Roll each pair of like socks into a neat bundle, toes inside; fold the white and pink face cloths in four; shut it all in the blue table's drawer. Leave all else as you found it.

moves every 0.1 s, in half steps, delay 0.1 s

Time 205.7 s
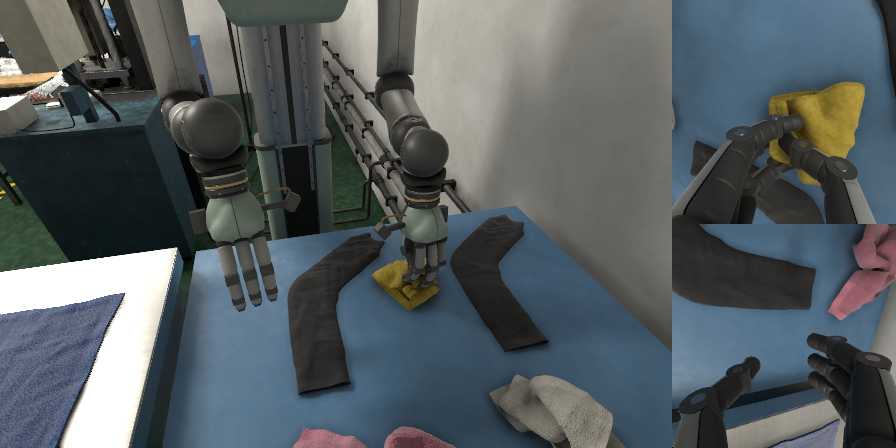C538 R466598337514593465534462414050t500465645i523532646m500533647r477533646e415568434 L535621362503598480460520590000t500503642i523509641m500488650r477511641e532568462

L500498502508500502500
hold
hold
hold
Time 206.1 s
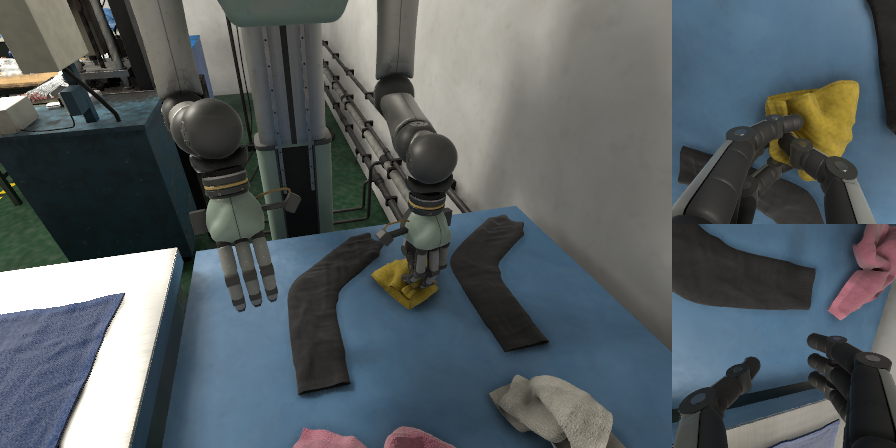C538 R466598337514593465534462414050t500465645i523532646m500533647r477533646e415568434 L535621362502599486460513591000t500503642i523509641m500488650r477511641e532568461

hold
hold
L500498500512500502500t500488493i500496501m500521491r500497501
L500498500526500503500t500505500i500481505m500504496r500481505
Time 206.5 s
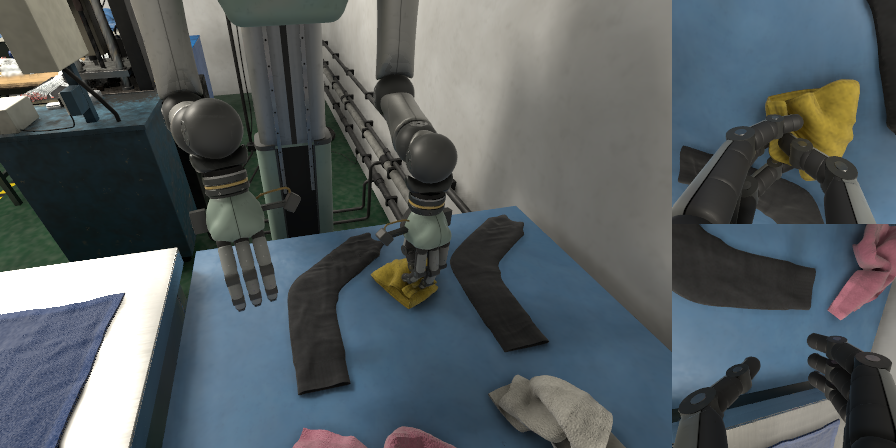C538 R466598337514593465534462414050t500465645i523532646m500533647r477533646e415568434 L535621362502599487460512591000t500503642i523509641m500488650r477511641e531568459

L498498500532500505500t500524503i500467506m500488498r500462506
L498500500531500507500t500527503i500464504m500483497r500459504
L498500502533500507500t500532503i500469502m500483497r500467502
L499500504534500505500t500520501m500485498r500483500
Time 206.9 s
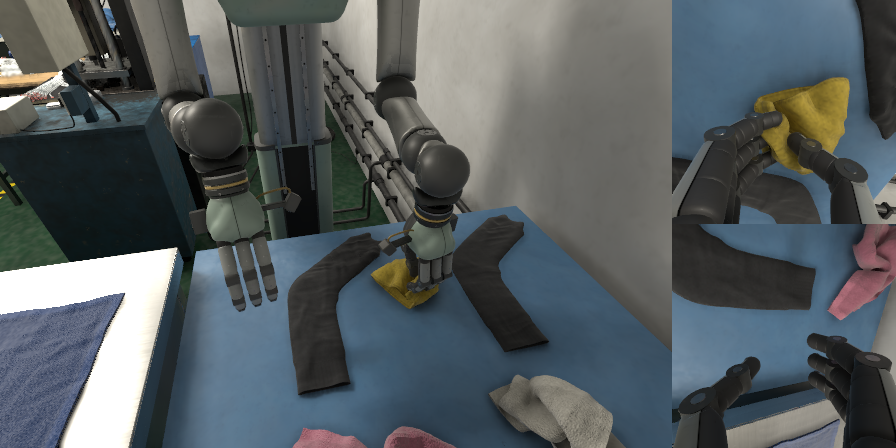C538 R466598337514593465534462414050t500465645i523532646m500533647r477533646e415568434 L535621362498599510460489591027t500522644i523478647m500477648r477477647e531565445

L497498505528500504500t500511500i500491500
L497498505520500502500t500503500i500498500m500495500
L498498508510500502500
L498496508
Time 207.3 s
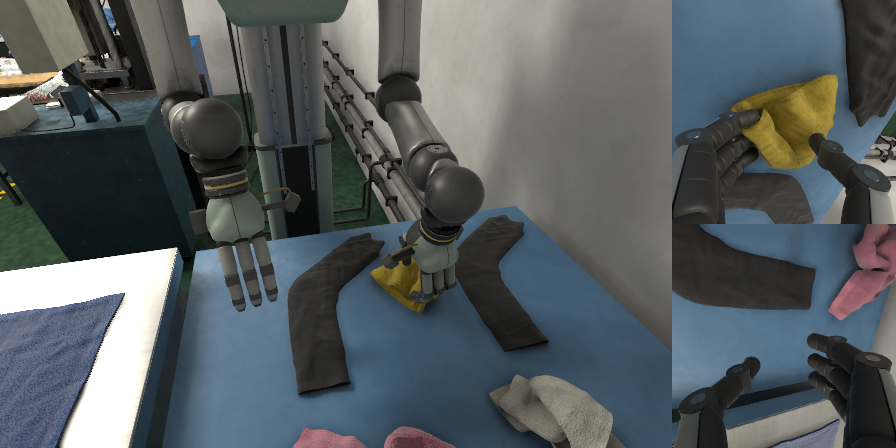C538 R466598337514593465534462414050t500465645i523532646m500533647r477533646e415568434 L534621363495596529460472587052t500536645i523466647m500466647r477466647e531563437

L496498511498500500500
L496498511496500499500
L498498510494500499500
L498498510492500498500
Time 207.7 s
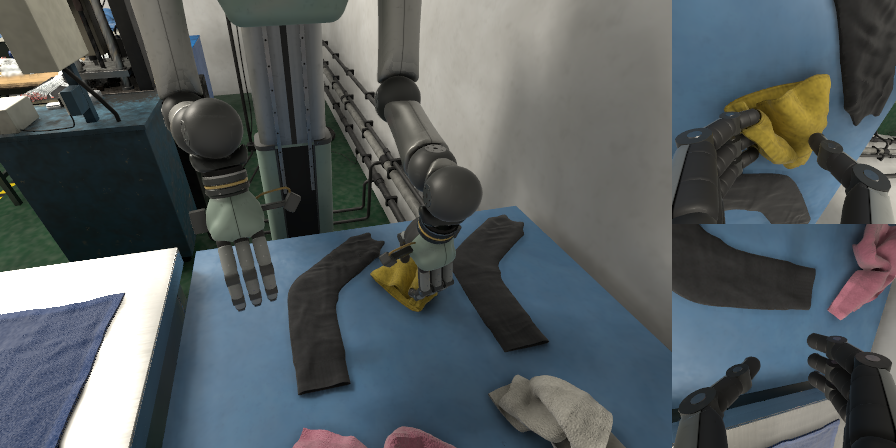C538 R466598337514593465534462414050t500465645i523532646m500533647r477533646e415568434 L534621365495596527460473588052t500536645i523466647m500466647r477466647e530564440

L496498511492500498500
L496498509492500498500
L496498509492500498500
L496498509494500499500
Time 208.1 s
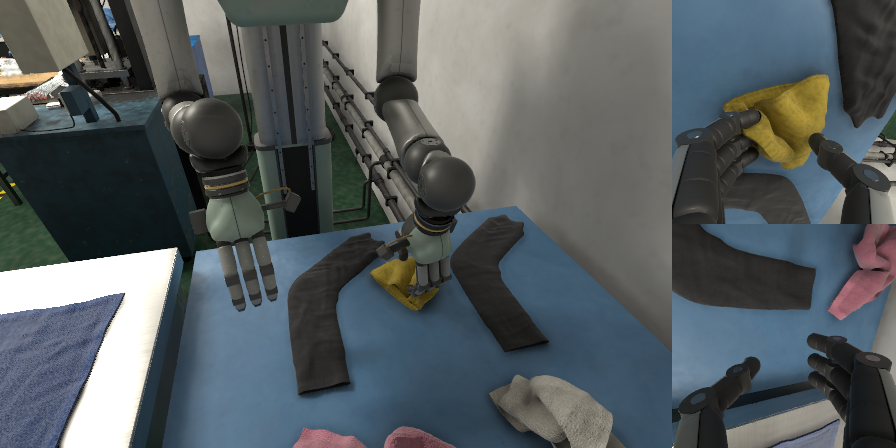C538 R466598337514593465534462414050t500465645i523532646m500533647r477533646e415568434 L533621366496598522460479589052t500536645i523466647m500466647r477466647e530565445

L496500511496500499500
L496498509496500499500
L496498507496500499500
L496498507
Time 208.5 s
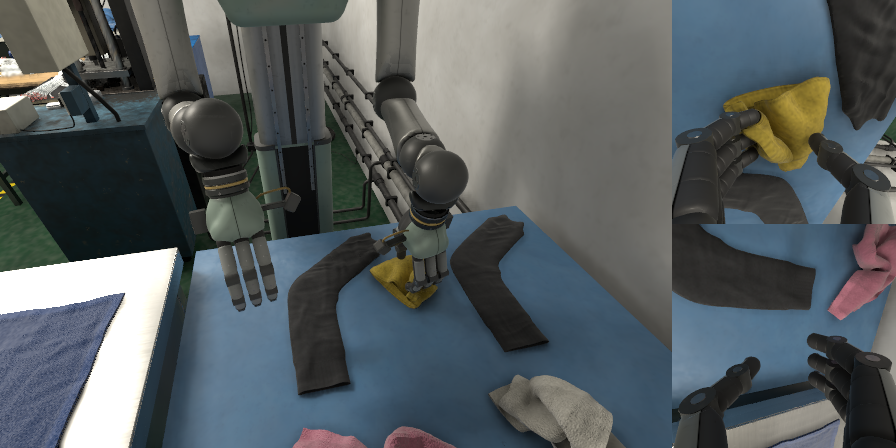C538 R466598337514593465534462414050t500465645i523532646m500533647r477533646e415568434 L532620368497598518460482590052t500536645i523466647m500466647r477466647e530566448

L499500506498500502500
hold
L500498502500500500500
hold
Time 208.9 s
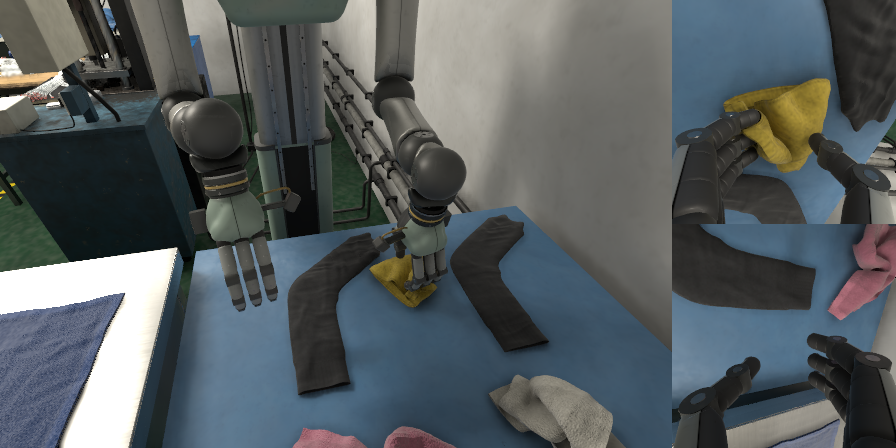C538 R466598337514593465534462414050t500465645i523532646m500533647r477533646e415568434 L532621369496598517460483590052t500536645i523466647m500466647r477466647e530566449

hold
hold
hold
L500494502496500499500t500504500i500496500m500497500r500497500
L500490502494500499500t500507500i500493500m500493500r500493500
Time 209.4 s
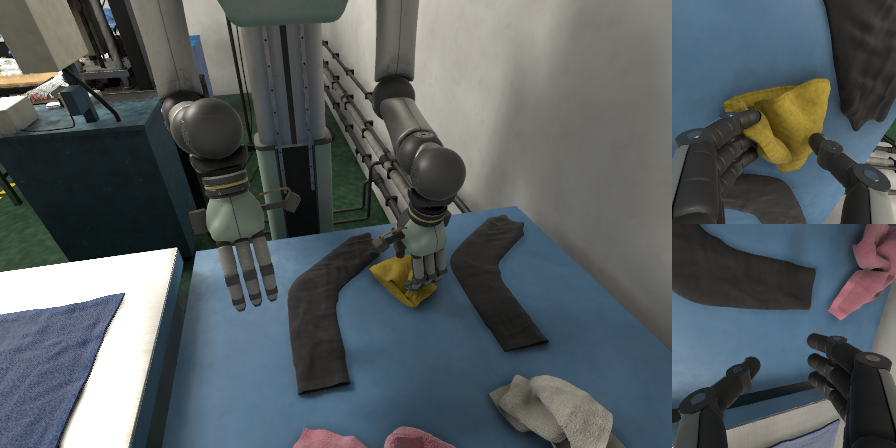C538 R466598337514593465534462414050t500465645i523532646m500533647r477533646e415568434 L532620369497599516460484590053t500536645i523466647m500465647r477465647e530567450

L500488502494500499500t500511500i500490500m500490500r500490500
L500488502494500499500t500512500i500488500m500488500r500488500
L502488502494500499500t500513500i500488500m500488500r500488500
L502488502494500499500t500513500i500488500m500488500r500488500
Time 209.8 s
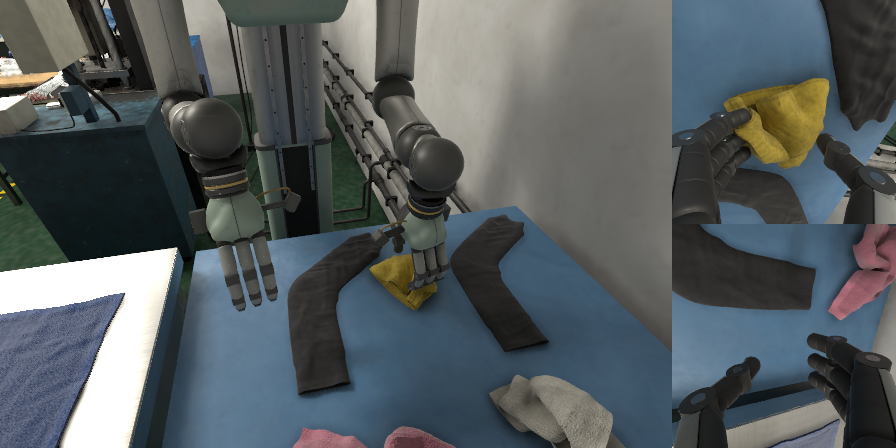C538 R466598337514593465534462414050t500465645i523532646m500533647r477533646e415568434 L532618369498599512460488591077t500547645i523453647m500453647r477453647e530567452

L500492502494500499500t500513500i500488500m500488500r500488500
L500498502494500499500t500514500i500488500m500488500r500488500
Lt500512500i500488500m500488500r500488500
L500500502496498499500t500513499i500488499m500488499r500488499
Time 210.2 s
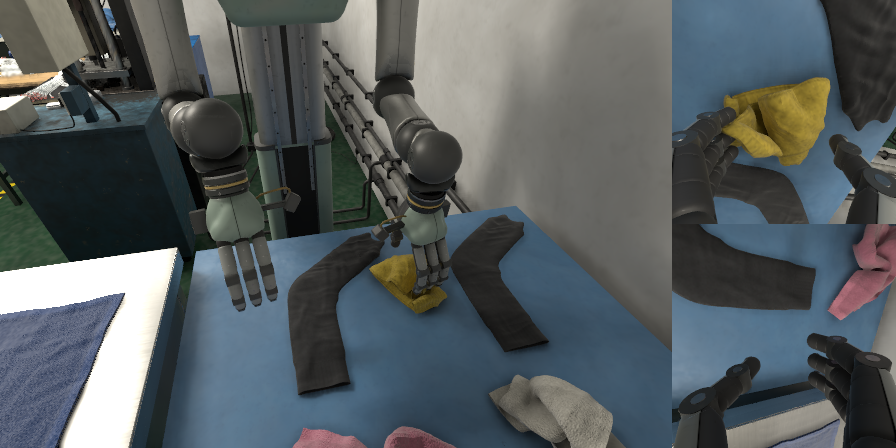C538 R466598337514593465534462414050t500465645i523532646m500533647r477533646e415568434 L532617368499600508460492591106t500562646i523439647m500439647r477439647e531567454

L500500502496498499500i500491499r500491499
L500500502496500499500t500507500m500495500
L500498502496500499500t500505500
L500498502496498499500t500502500i500499500m500499500
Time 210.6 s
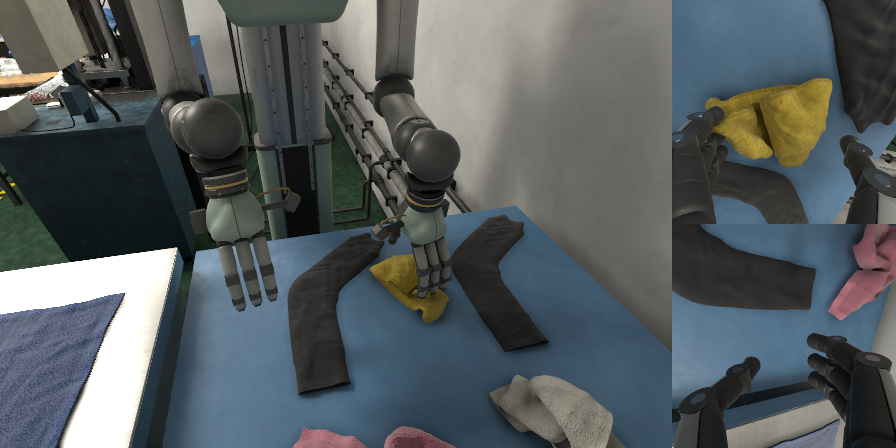C538 R466598337514593465534462414050t500465645i523532646m500533647r477533646e415568434 L532617368499600506459495591124t500571645i523431646m500430647r477430646e531568456

L502500502494498501500
hold
L500500502496500499500
L498498502496500499500
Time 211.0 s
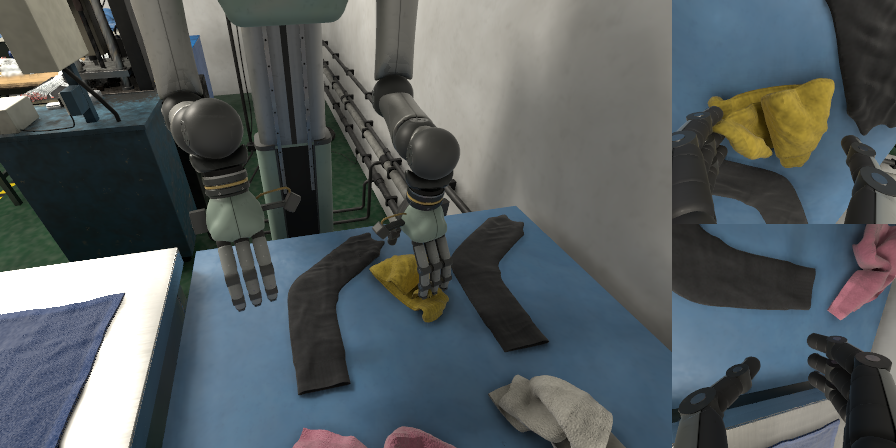C538 R466598337514593465534462414050t500465645i523532646m500533647r477533646e415568434 L533618368499600502458498591124t500571645i523430646m500430647r477430646e531568457

L500500502496498499500
L500500502496498499500
L500500502494500499500
L502498502494500499500
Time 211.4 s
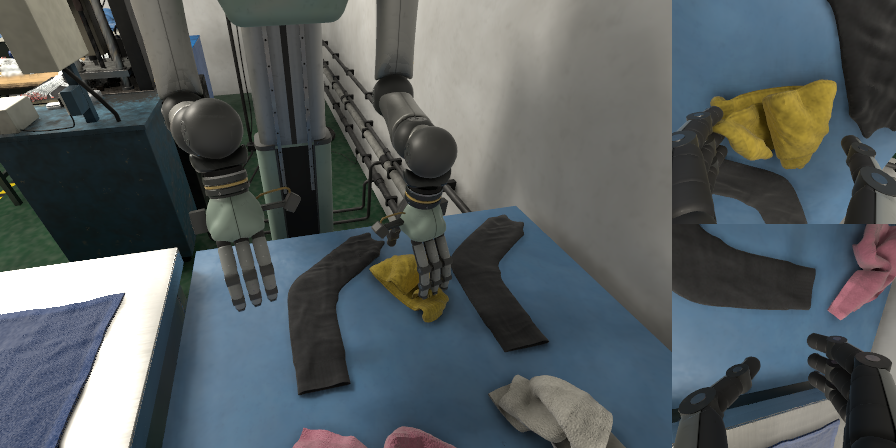C538 R466598337514593465534462414050t500465645i523532646m500533647r477533646e415568434 L533618368500600499458501591124t500571645i523430646m500430646r477430646e531568459

L502500502
L500500502496498499500
L500500502496498499500
L502498502496500499500
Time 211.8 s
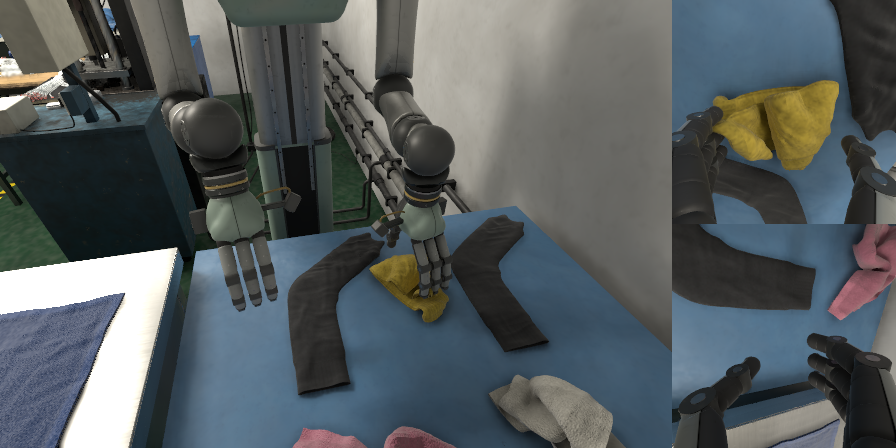C538 R466598337514593465534462414050t500465645i523532646m500533647r477533646e415568434 L533618368500600496457504590124t500571645i523430646m500430646r477430646e531568461

hold
L500500502498500500500
hold
hold
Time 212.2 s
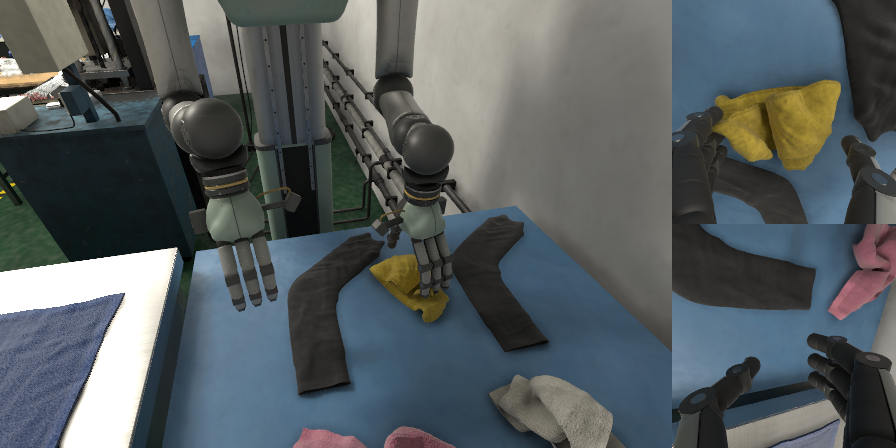C538 R466598337514593465534462414050t500465645i523532646m500533647r477533646e415568434 L533618368501600495457505590124t500571645i523430646m500430646r477430646e531568462

L499506504490498498500
L498514508478498495500
L498516510474498497500
L498514510474500497500
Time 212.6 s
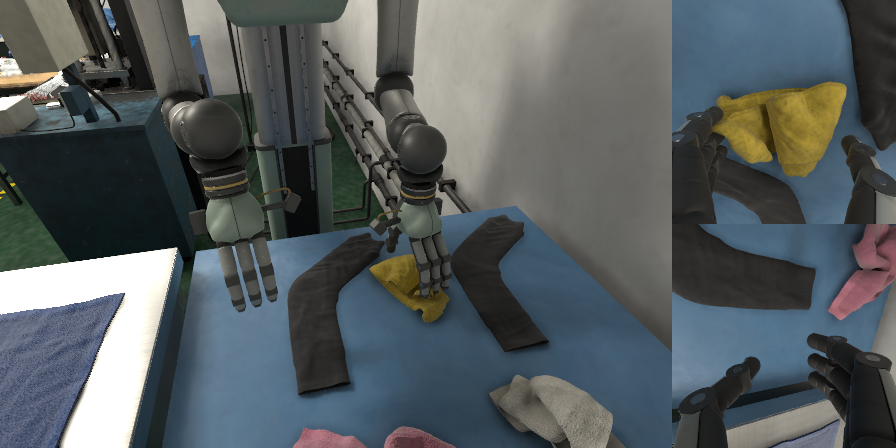C538 R466598337514593465534462414050t500465645i523532646m500533647r477533646e415568434 L533621369503598483456517588124t500571645i523430646m500430646r477430646e533568470

L496516509474500497500
L496516507474498497500
L497510504
L499502504494500499500
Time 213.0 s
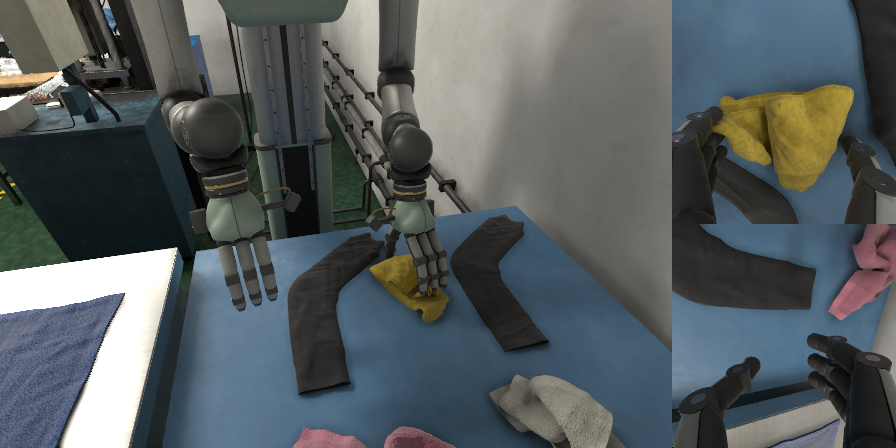C538 R466598337514593465534462414050t500465645i523532646m500533647r477533646e415568434 L532624370505594467456532584124t500572645i523430646m500430646r477430646e536567479

hold
hold
hold
hold
hold
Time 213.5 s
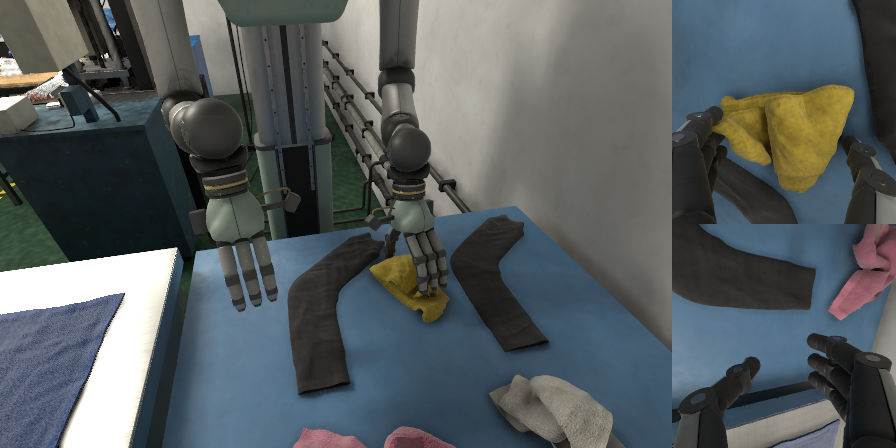C538 R466598337514593465534462414050t500465645i523532646m500533647r477533646e415568434 L532624370505594467456532584124t500572645i523430646m500430646r477430646e536567480

Lt500499500i500501500m500501500r500501500
L500500502498500500500t500495500i500505500m500505500r500505500
L500500502496500499500t500492500i500508500m500508500r500508500
L500500502494500499500t500489500i500510500m500510500r500510500
Lt500489500i500511500m500510500r500511500
L500500502494500499500t500491500i500511500m500511500r500511500
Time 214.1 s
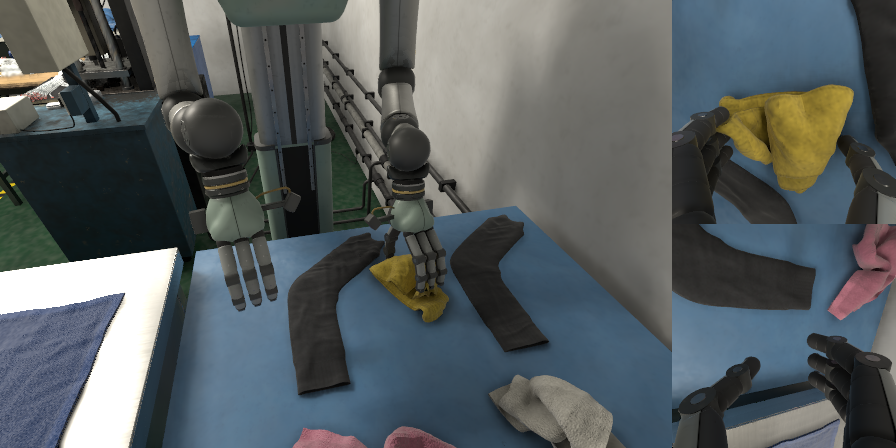C538 R466598337514593465534462414050t500465645i523532646m500533647r477533646e415568434 L532624370505594465456534583107t500564645i523439647m500439647r477439647e536567481

L498500502494500499500t500493500i500511500m500511500r500511500
L499498504494500499500t500494500i500512500m500512500r500511500e517498508
L500498502494500499500t500493500i500512500m500512500r500512500e517498508
L499500504494500499500t500492500i500512500m500512500r500512500e511498506
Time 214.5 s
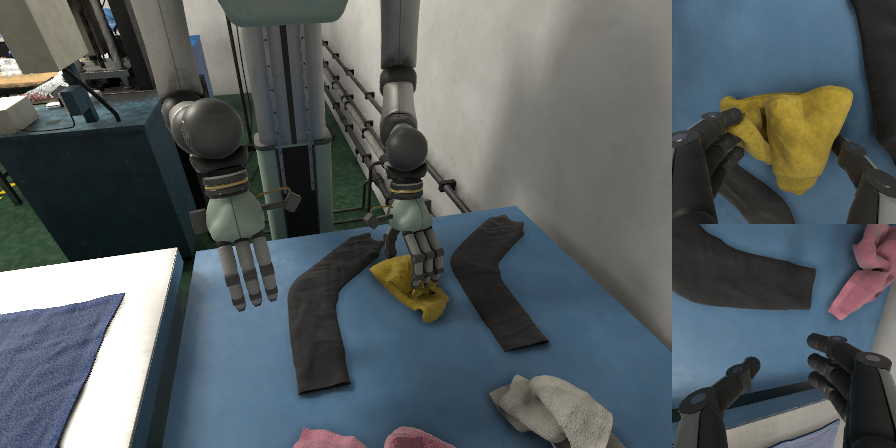C538 R466598337514593465534462414050t500465645i523532646m500533647r477533646e415568434 L532624370506592462456537582086t500556645i523452646m500452647r477452647e539567483

L497500504494500499500t500491500i500512500m500512500r500512500
L499498504494500499500t500490500i500505500m500505500r500505500
L499498504494500499500t500490500i500505500m500505500r500505500
L497500504494500499500t500490500i500503500m500504500r500504500
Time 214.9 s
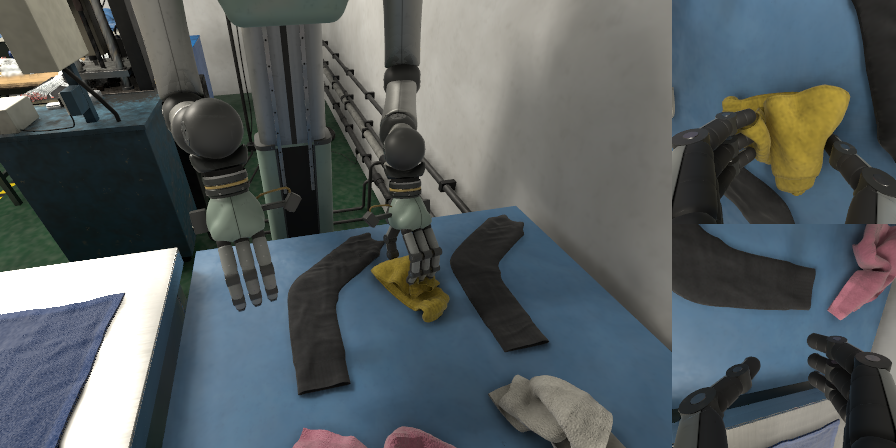C538 R466598337514593465534462414050t500465645i523532646m500533647r477533646e415568434 L532624371507591458456540580066t500547645i523464647m500463647r477463647e541566485

L497500504494500499500t500490500
L500498502494500499500t500498500m500502500r500502500
L499498504494500499500t500490499i500507499m500506499r500506499
L499500504492500498500t500498500i500501500m500501500r500501500
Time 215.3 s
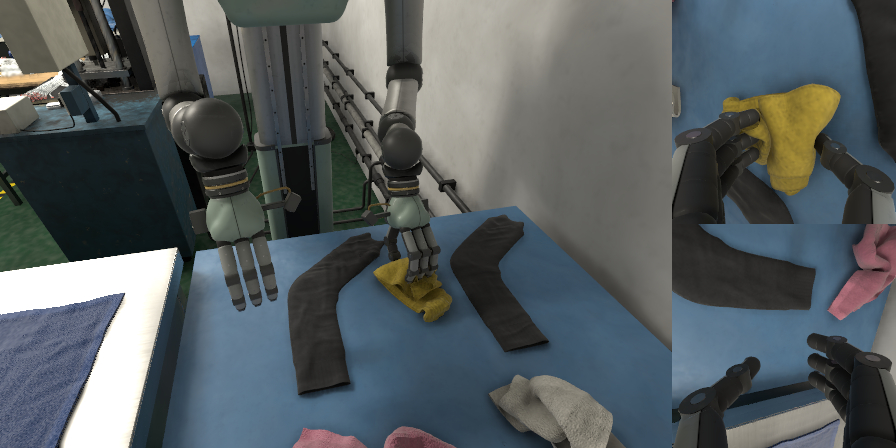C538 R466598337514593465534462414050t500465645i523532646m500533647r477533646e415568434 L532624371508589454457544579055t500539645i523466647m500467647r477467647e542565487

L499500504492500498500i500501500m500501500r500501500
L499498504492500498500t500499500i500498500m500498500r500498500
L497498504490500498500
L497500504490500498500t500498500i500499500
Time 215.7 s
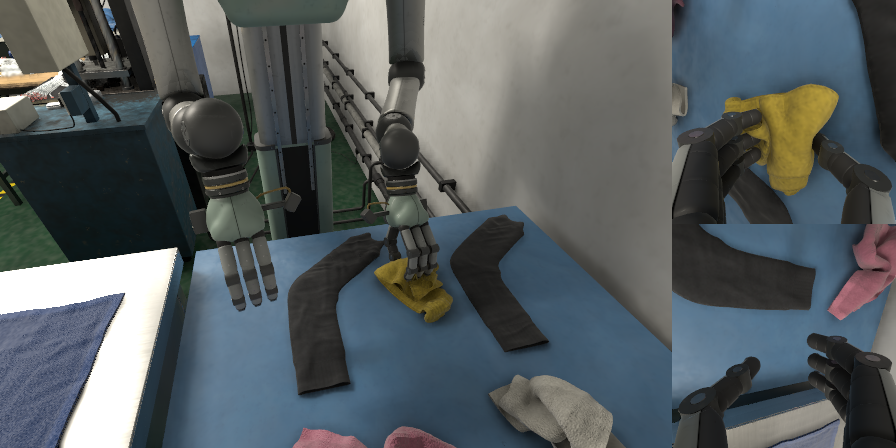C538 R466598337514593465534462414050t500465645i523532646m500533647r477533646e415568434 L532624371509586449457549576051t500536645i523468646m500468646r477468646e544564489

L499500504490500500500
L499500504490500500500
L499498504488500498500
L499498504488500498500
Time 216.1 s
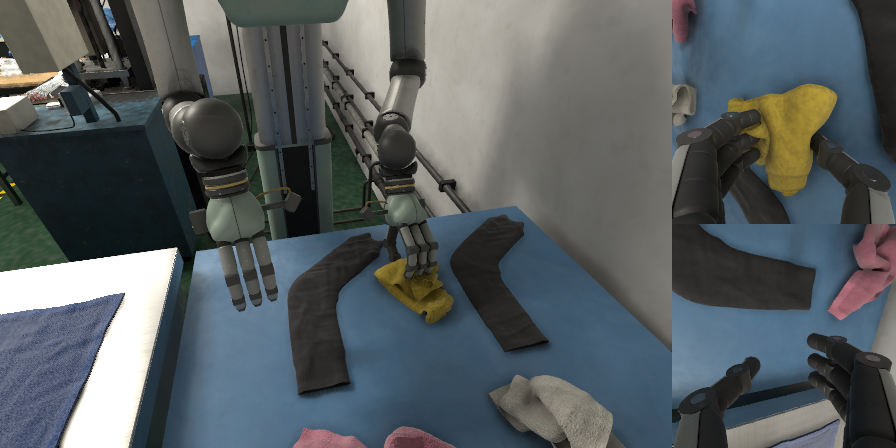C538 R466598337514593465534462414050t500465645i523532646m500533647r477533646e415568434 L532624372509582443458555572050t500535645i523467646m500467646r477467646e545563492

L497500505488500498500
L497500504488500498500
L499500504492500498500
hold
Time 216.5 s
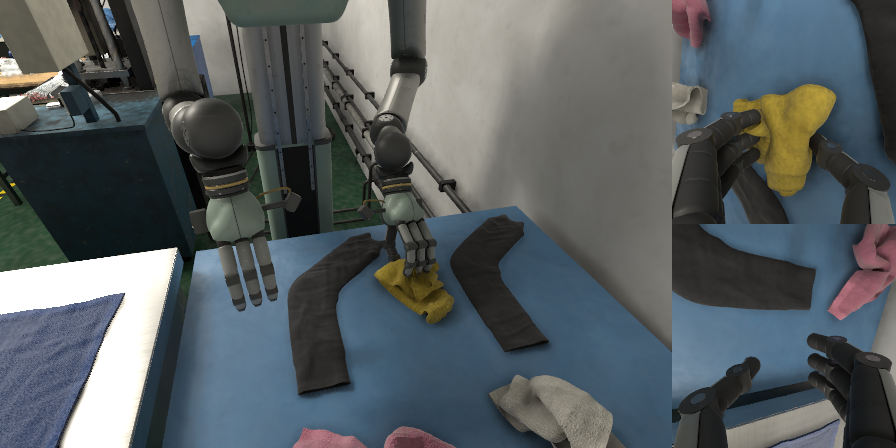C538 R466598337514593465534462414050t500465645i523532646m500533647r477533646e415568434 L532624372511576436459562567050t500535645i523467646m500467646r477467646e546562495

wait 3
Lt500501500
L500500500498500500500t500498500i500502500m500502500r500502500
Lt500494500i500505500m500506500r500505500
L500500498t500491500i500509500m500509500r500509500
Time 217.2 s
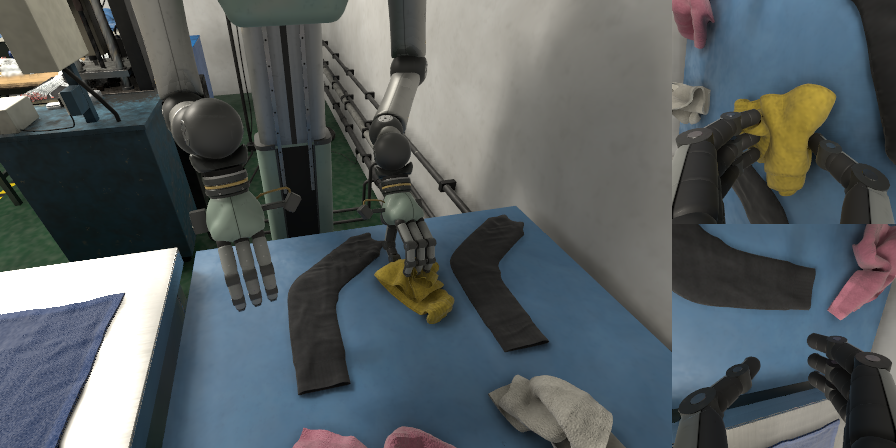C538 R466598337514593465534462414050t500465645i523532646m500533647r477533646e415568434 L532624372511576436459562567048t500533645i523468646m500468646r477468646e546562495

L501500496t500488500i500511500m500511500r500511500
L501498496t500488500i500511500m500512500r500511500
L501498496t500494500i500504500m500504500r500504500
L503500496t500491497i500504499m500504499r500504499
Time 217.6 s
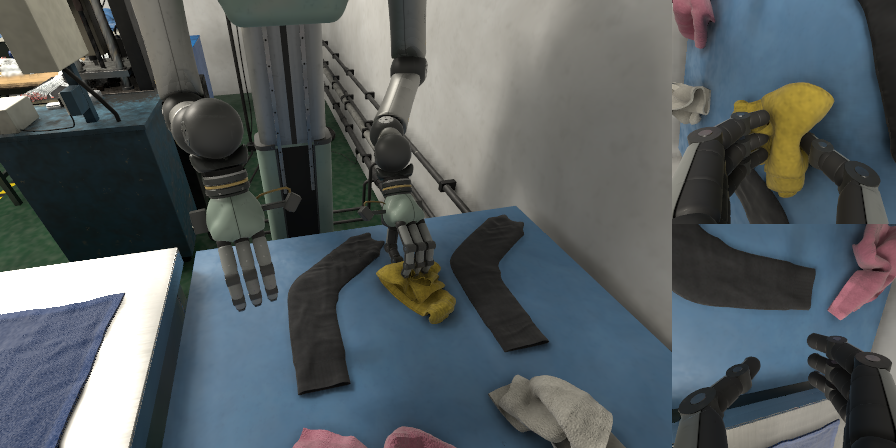C538 R466598337514593465534462414050t500465645i523532646m500533647r477533646e415568434 L532624371511576436459562566026t500522645i523479646m500479647r477479646e546563494

L503500496498500500500t500482493i500509497m500509497r500509497
Lt500476489i500513496m500514496r500513496
L501498496t500480491
L501500496498500500500t500483492m500512496r500510497
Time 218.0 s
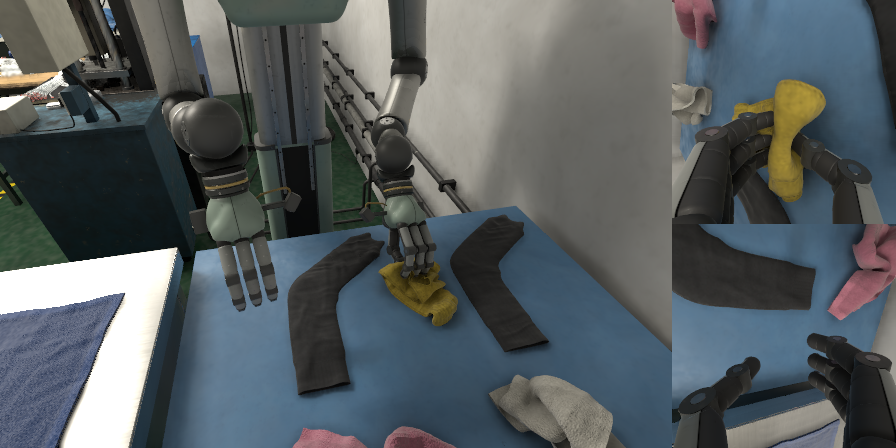C538 R466598337514593465534462414050t500465645i523532646m500533647r477533646e415568434 L532625370511575435459563566013t500513642i523486644m500482646r477485645e546563493

L503500496i500507498
L502500498
L503500496498500500500t500484493m500512497r500508498
hold
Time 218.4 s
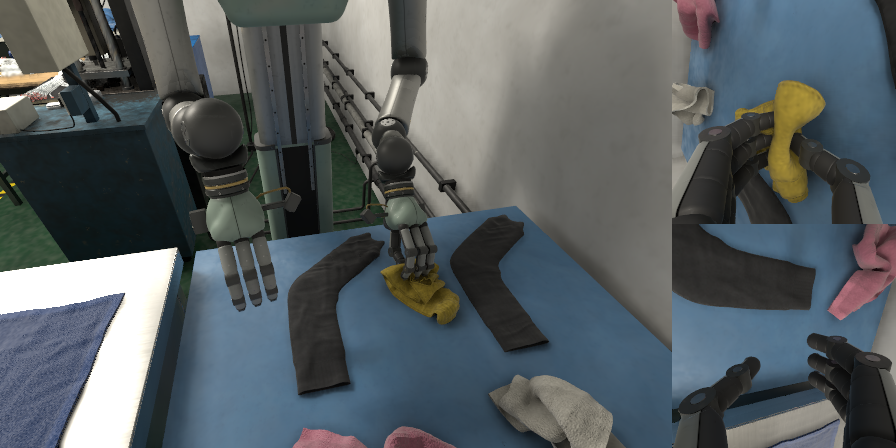C538 R466598337514593465534462414050t500465645i523532646m500533647r477533646e415568434 L533625369511575434459564565013t500513642i523487644m500483646r477486645e546563493

L500500500m500511497
Lt500485494
Lt500486494i500505499m500510497r500507498
Lt500487495r500506498
Lt500489495i500504499m500509497
Lt500490496i500504499m500508498r500505499
Lt500491496i500503499r500504499
L500498500504500501500t500492497m500507498
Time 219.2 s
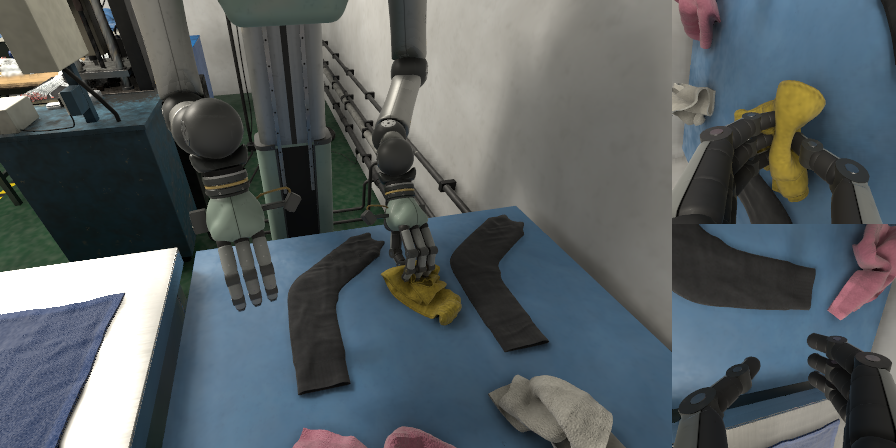C538 R466598337514593465534462414050t500465645i523532646m500533647r477533646e415568434 L533625369511574434459564565014t500514644i523487645m500483647r477485646e546563493

L500492498514500503500t500493497i500502499m500507498r500504499
L503488495523500505500r500503499
L503486495527500506500t500493497m500506498
L503486495527498506500t500493498i500502500
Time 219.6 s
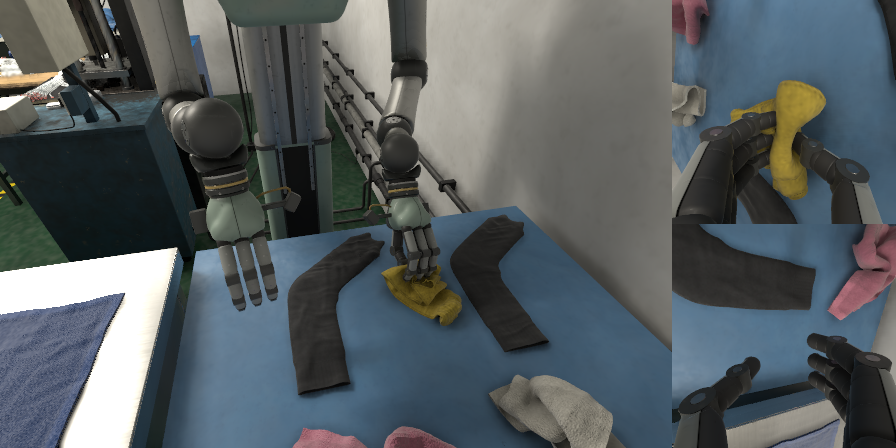C538 R466598337514593465534462414050t500465645i523532646m500533647r477533646e415568434 L534623368509583445457553573015t500515644i523487645m500483646r477485646e545565488

L503488495528498504500
L503488495530498504500
L504488493529498506500
L504488493529498506500t500494498i500501500m500505499
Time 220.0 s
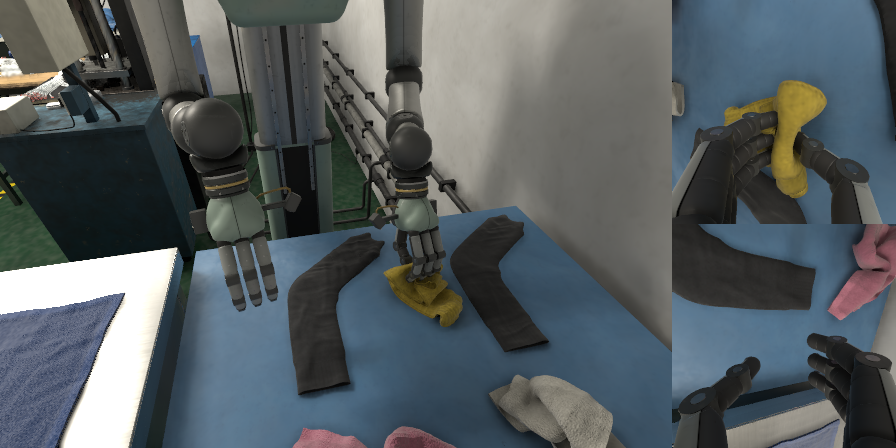C538 R466598337514593465534462414050t500465645i523532646m500533647r477533646e415568434 L535621366506593464454534582015t500516645i523487646m500483646r477485646e538567478

L504492493527500506500t500495498r500502500
L504492493527500506500m500504499
L503494495528498504500t500496498r500501500
L504494493528498504500t500496499i500500501
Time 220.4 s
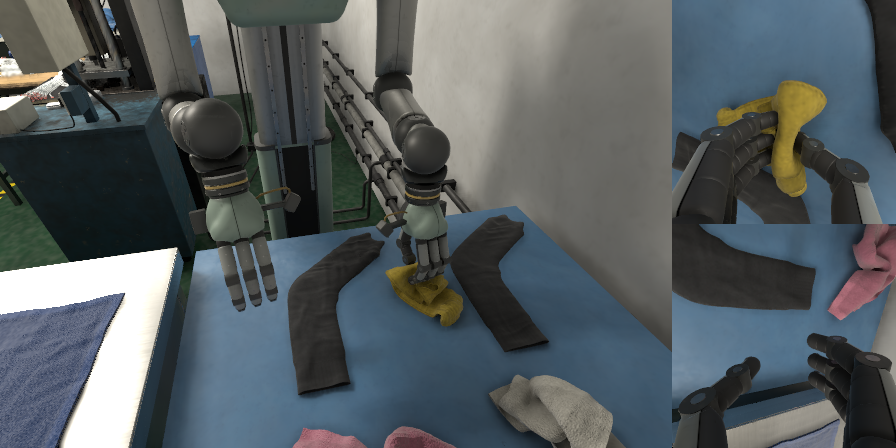C538 R466598337514593465534462414050t500465645i523532646m500533647r477533646e415568434 L535620365502599485453515587016t500516645i523487646m500483646r477485646e532568465

L504494493528498504500t500497499m500503500
L504494493528498504500r500501500
L504496493529498506500t500497499
L504498493529498506500i500500499
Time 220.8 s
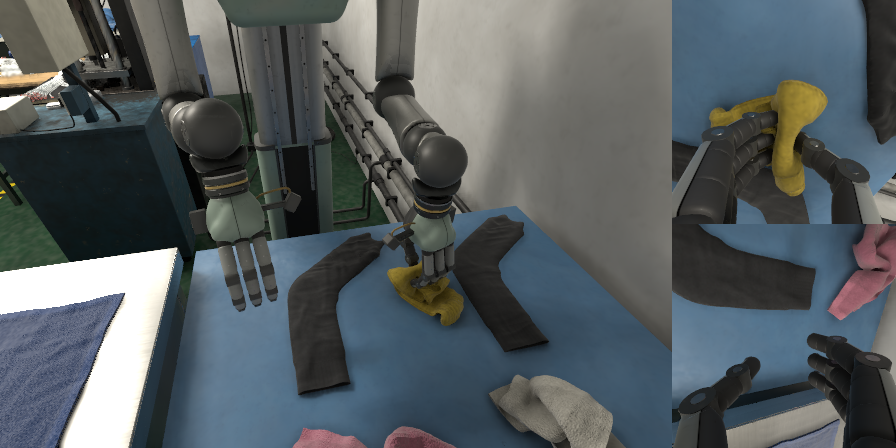C538 R466598337514593465534462414050t500465645i523532646m500533647r477533646e415568434 L536620364499600506451494587017t500517645i523486647m500483647r477485647e530567451

L506498493528498504500
L506500493528498504500t500498499
L504500493528498504500
L504502493528498504500
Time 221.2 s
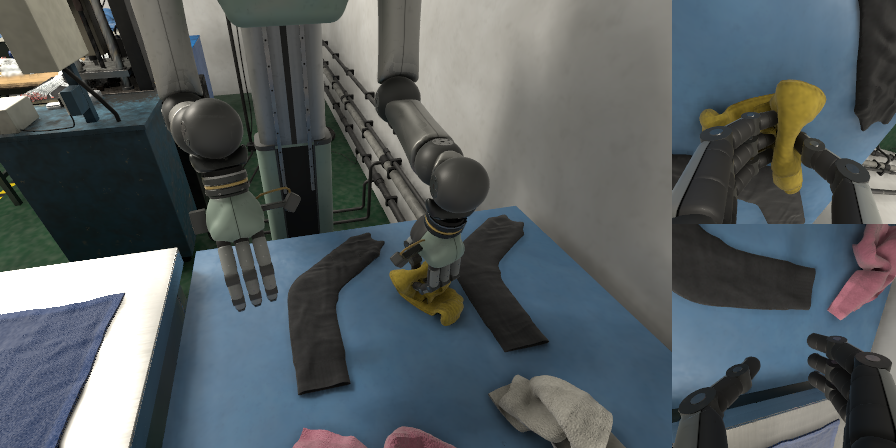C538 R466598337514593465534462414050t500465645i523532646m500533647r477533646e415568434 L537620362495596527451474583017t500517645i523486646m500483647r477485647e531563437

L505502495528498504500
L505504495528498504500t500497499
L504504493528498504500
L504504493528498504500
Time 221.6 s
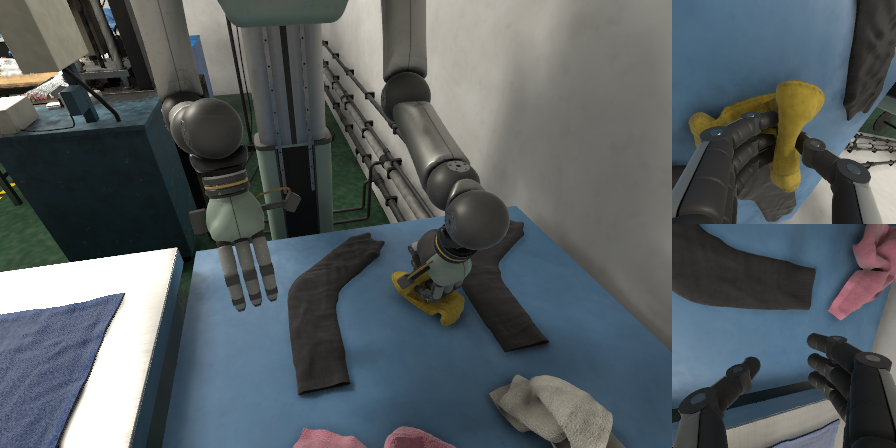C538 R466598337514593465534462414050t500465645i523532646m500533647r477533646e415568434 L538621361492588547450456575017t500518645i523486646m500484647r477485647e533556423

L504506493526500503500
L504508493526500503500
L503508496522498503500
L502508498516498503500
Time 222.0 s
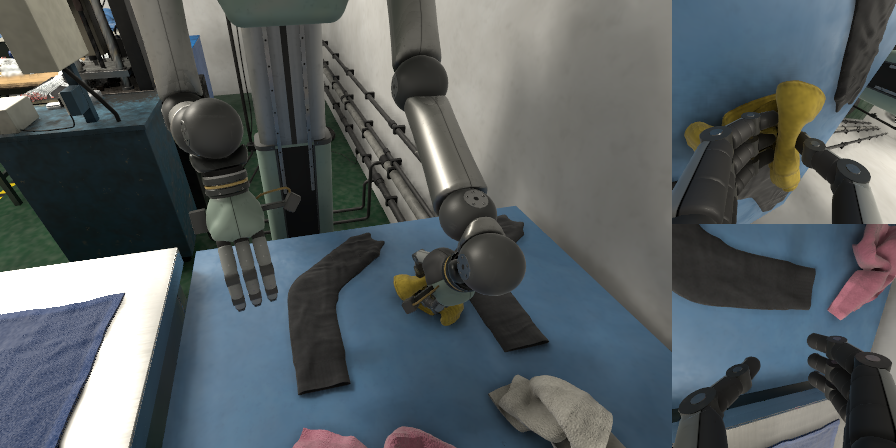C538 R466598337514593465534462414050t500465645i523532646m500533647r477533646e415568434 L539622359489577563451441564016t500518645i523486646m500484647r477485647e535544407

L502504502510500502500e517406418
L501498504504500501500e512428445
Le505468478
hold
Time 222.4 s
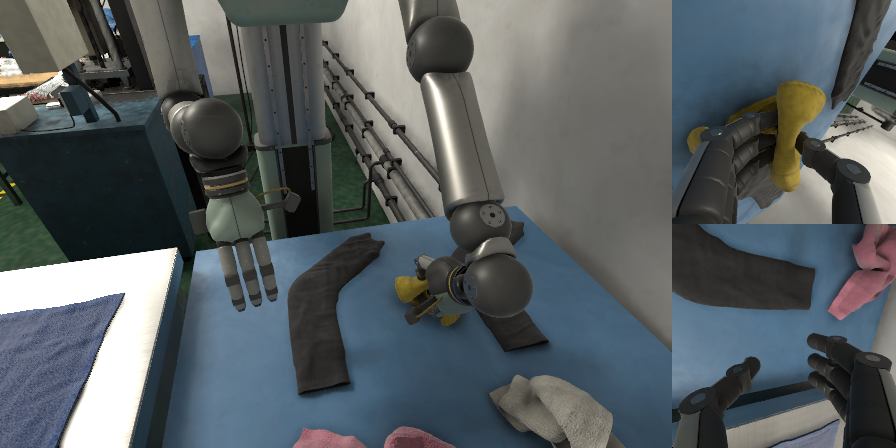C538 R466598337514593465534462414050t500465645i523532646m500533647r477533646e415568434 L539623359488574566452437561016t500518645i523486646m500484647r477485647e538530396

L498496508500500500500
hold
hold
L501496506
hold
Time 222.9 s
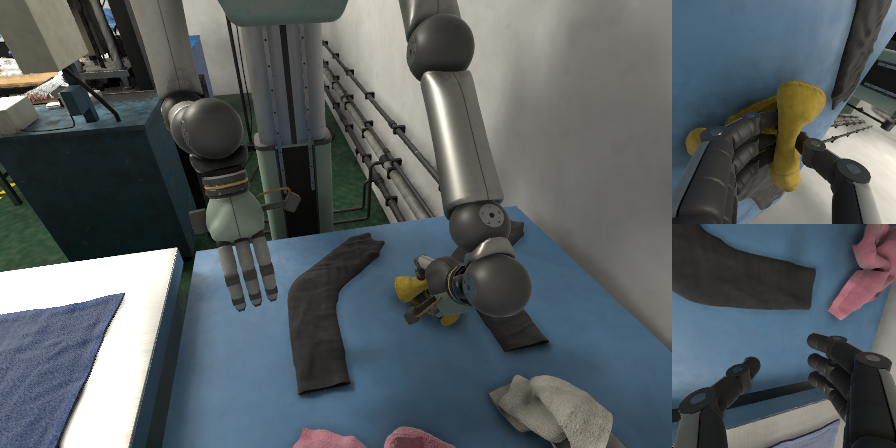C538 R466598337514593465534462414050t500465645i523532646m500533647r477533646e415568434 L539623359488574566452437561016t500518645i523486646m500484647r477485647e538530396

hold
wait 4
L505498503495500497500t500498500i500499501m500501500r500500499e489548532
L501496504490500498500t500503500i500494501m500496500r500495500
L492496511488500499500t500510500i500487501m500489500r500488500
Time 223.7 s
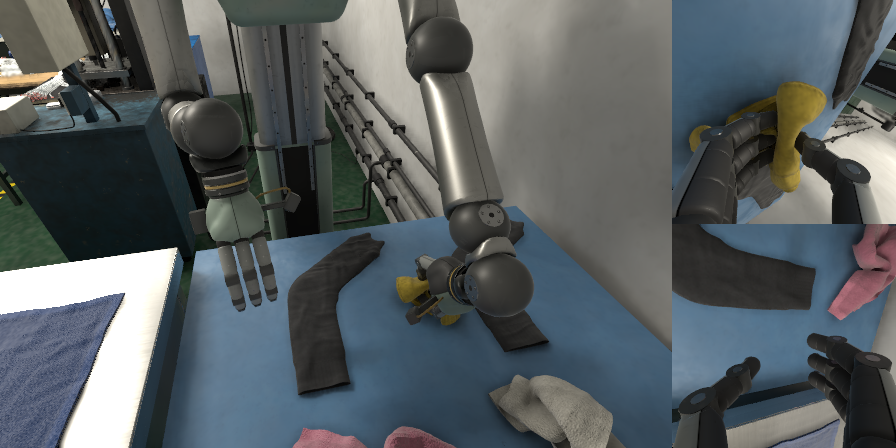C538 R466598337514593465534462414050t500465645i523532646m500533647r477533646e415568434 L540624358489576565451439563017t500518646i523485646m500484647r477485646e536539403

L496494507484500497500t500514499i500485500m500486499r500485500
L499496504480500496500t500513499i500488500m500487500
L500498502478500497500m500489499r500493500
L502500498478500497500t500504500m500492500
